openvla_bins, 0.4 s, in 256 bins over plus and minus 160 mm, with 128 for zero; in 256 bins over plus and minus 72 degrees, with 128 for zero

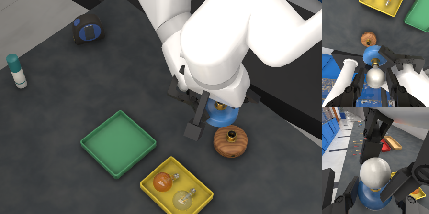R 109 -8 998, 48 87 -12, -86 43 -28, 69. L 107 -26 943, 17 24 96, -89 -38 25, 48. Camera 969, -1 -56 -83

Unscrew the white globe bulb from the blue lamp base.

128 128 128 128 128 128 166 127 128 128 128 131 132 99
